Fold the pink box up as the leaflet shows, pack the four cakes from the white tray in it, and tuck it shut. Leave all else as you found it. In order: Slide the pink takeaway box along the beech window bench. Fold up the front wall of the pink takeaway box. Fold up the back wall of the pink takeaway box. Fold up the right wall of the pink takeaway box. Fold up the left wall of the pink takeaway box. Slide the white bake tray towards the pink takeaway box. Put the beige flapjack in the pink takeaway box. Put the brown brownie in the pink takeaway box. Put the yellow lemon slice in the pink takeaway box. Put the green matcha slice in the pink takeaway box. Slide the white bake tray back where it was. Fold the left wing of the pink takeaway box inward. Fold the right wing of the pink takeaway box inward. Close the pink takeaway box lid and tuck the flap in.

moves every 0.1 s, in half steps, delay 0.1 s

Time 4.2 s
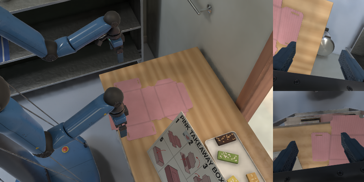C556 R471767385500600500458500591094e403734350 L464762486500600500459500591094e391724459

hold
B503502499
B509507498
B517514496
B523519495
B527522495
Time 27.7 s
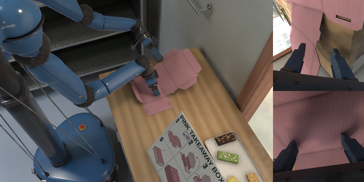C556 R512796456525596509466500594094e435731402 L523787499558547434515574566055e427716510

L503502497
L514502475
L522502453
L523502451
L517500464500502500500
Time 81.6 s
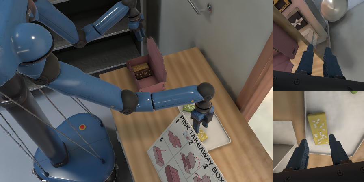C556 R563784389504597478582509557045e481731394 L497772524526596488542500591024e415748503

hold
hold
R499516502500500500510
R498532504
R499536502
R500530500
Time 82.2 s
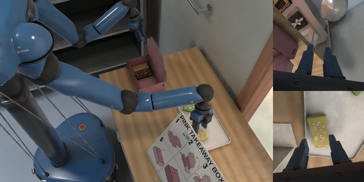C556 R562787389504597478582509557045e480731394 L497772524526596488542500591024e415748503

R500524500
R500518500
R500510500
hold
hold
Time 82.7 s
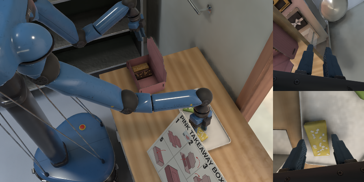C556 R563794389504597478582509557055e481731394 L497772524526596488542500591024e415748503

R498498499500500500476
hold
R500500500
hold
hold
hold
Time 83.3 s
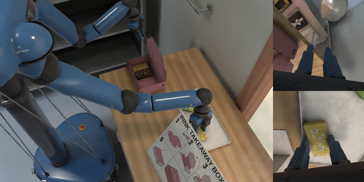C556 R563794389504597478582509557040e481731394 L497772524526596488542500591024e415748503

hold
hold
hold
R500476500
R496456505501498498500
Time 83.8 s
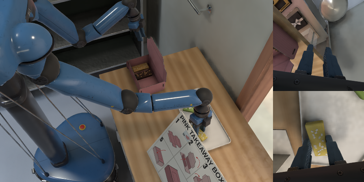C556 R563793389504597478582509557034e481731394 L497772524526596488542500591024e415748503

R472458527502486496500
R444470549502472496500
R435474560503464495500
R435474560503462495500
R436474561503464495500
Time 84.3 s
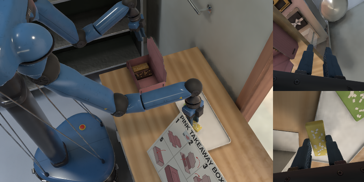C556 R553784398512598481571505571033e469741396 L497772524526596488542500591024e415748503

R437474559503464495500
R434474557501462494500
R430474560501462494500
R429474562503464495500
R429476562503464495500
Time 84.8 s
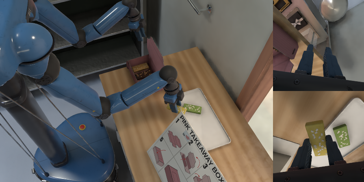C556 R535776414524597489542500591033e451750398 L497772524526596488542500591024e415748503

R432476566503464493500
R433474568503464493500
R438476573503464495500
R440478578503462495500
R445484585502462496500
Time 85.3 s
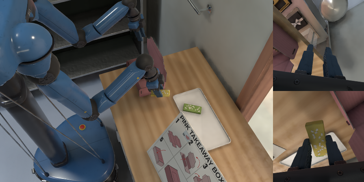C556 R517769432532595501509496600033e438754399 L497772524526596488542500591024e415748503

R451492587500464500500
R460504592497464503500
R468514593493464506500
R479518578492472507500
R489516557495482506500
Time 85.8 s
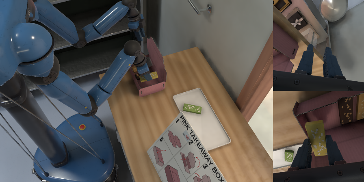C556 R504769457530595509474498597033e436754405 L497772524526596488542500591024e415748503

R495508529498490504500
R497502507
hold
hold
R502542501498500508500
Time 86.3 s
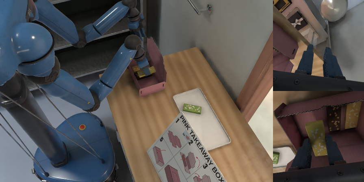C556 R503771464526596509465500594033e438752409 L497772524526596488542500591024e415748503

R504584502496500514500
R503592499496500509500
R500578500
R498556499
R497532501
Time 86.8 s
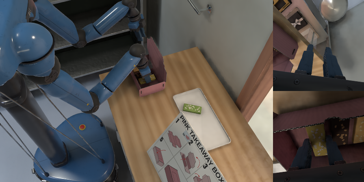C556 R503789465519598507465500594033e437753407 L497772524526596488542500591024e415748503

R495512511
R491502520
R495500515
R499500506
hold
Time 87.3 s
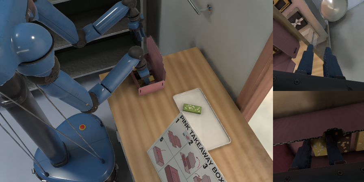C556 R502794467520598507465500594033e436753407 L497772524526596488542500591024e415748503

hold
R498500499500500500512
hold
hold
R500500500
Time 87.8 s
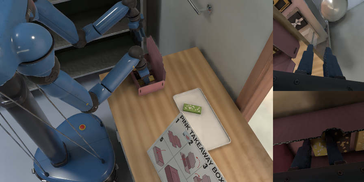C556 R502794467520598507465500594033e436753407 L497772524526596488542500591024e415748503

hold
hold
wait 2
R500470500
R500438500
R500416500
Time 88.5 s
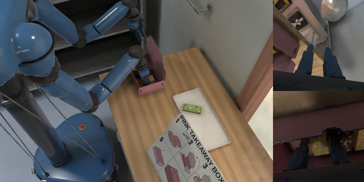C556 R502791467520598507465500594045e436753408 L497772524526596488542500591024e415748503

R503410493500502500500
R519430465503506497500
R536462433506508496500
R544480415508510497500
R547486409506512496500
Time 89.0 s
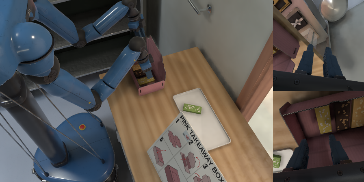C556 R506772460522597509469498595045e440752408 L497772525526596488542500591024e415748503

R547494414503512497500
R549502417501514498500
R559508424500516500500
R569514433499520502500
R578518446498524504500
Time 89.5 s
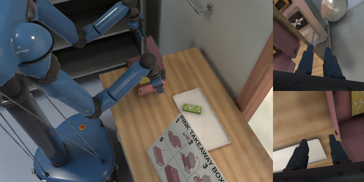C556 R520772437524596510481494598045e443753400 L497772524526596488542500591024e415748503

R585520455499526506500
R588524466497528505500
R588528472495528506500
R588532477495528506500
R584532480496526505500
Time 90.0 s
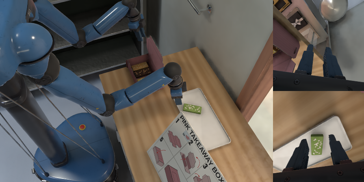C556 R543778425520598503506496600045e459746401 L497772524526596488542500591024e415748503

R567526483495520502500
R549516490496514500500
R526508497498508499500
hold
hold
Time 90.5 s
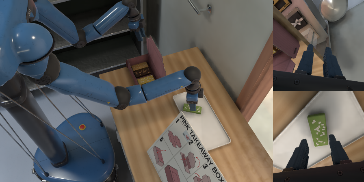C556 R559785421517599496523500597045e473736402 L497772524526596488542500591024e415748503

hold
R496516505500500500510
R492534507499502502500
R493536506
R498530504
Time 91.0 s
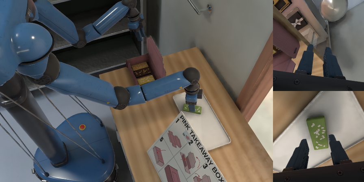C556 R558788421516599496523500597050e472737403 L497772524526596488542500591024e415748503

R500524500
R500518500
R500510500
hold
hold
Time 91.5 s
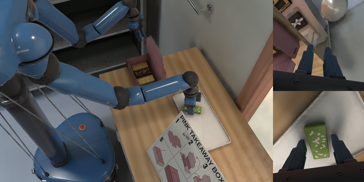C556 R558795422516599496524500597055e472737403 L497772524526596488542500591024e415748503

R498500499501500498476
hold
R500498500500500500500
hold
hold
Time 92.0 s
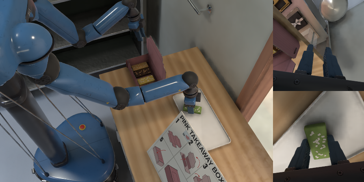C556 R558794422517598496524500597039e471738403 L497772524526596488542500591024e415748503

hold
hold
hold
R498478499
R493454501
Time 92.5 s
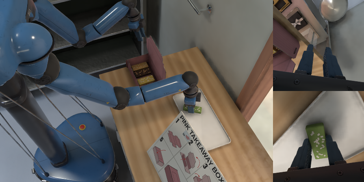C556 R558794422517599496524500597034e471738403 L497772524526596488542500591024e415748503

R458450509503492499500
R419458518506482496500
R404460522507478494500
R402458525508476493500
R403458528508474493500
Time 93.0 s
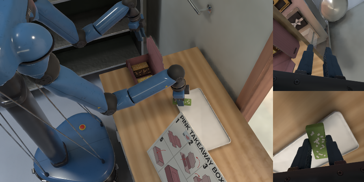C556 R542781426521598503511495599033e459746401 L497772524526596488542500591024e415748503

R405458529506472492500
R408460532502472490500
R408464537501474489500
R413466550500476491500
R423470566497478492500
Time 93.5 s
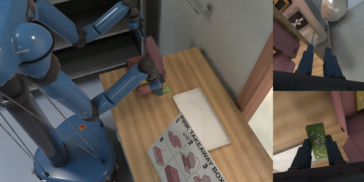C556 R516770435529595512485492599033e439754398 L497772524526596488542500591024e415748503

R442486581494480495500
R462504591491480496500
R483518576491484500500
R499524550494488504500
R502516523
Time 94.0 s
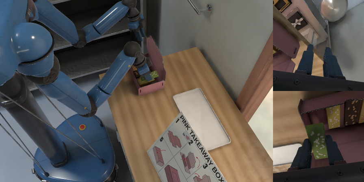C556 R505770455530595510468500595033e435754403 L497772524526596488542500591024e415748503

R501504507
hold
hold
R499540497486500507500
R500578496472500513500
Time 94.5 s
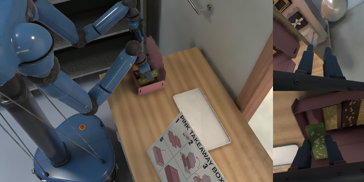C556 R505772457528595509466501594033e436754405 L497772524526596488542500591024e415748503

R502574496473500510500
R503550495480500504500
R501534494488500501500
R501524494494500499500
R500512496
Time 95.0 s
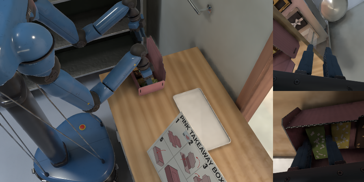C556 R506789456522597490466517592034e438753408 L497772524526596488542500591024e415748503

hold
hold
R499512502
R498522504500502500500
R499520502504502502500
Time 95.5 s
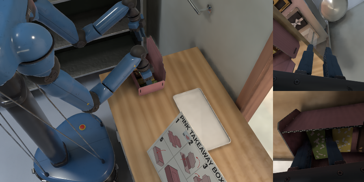C556 R506791456522597490466518592033e437753408 L497772524526596488542500591024e415748503

R499512502508500502500
R497508505512500503500
R496506509515500505500
R495504511519500507500
R497502512517500506500
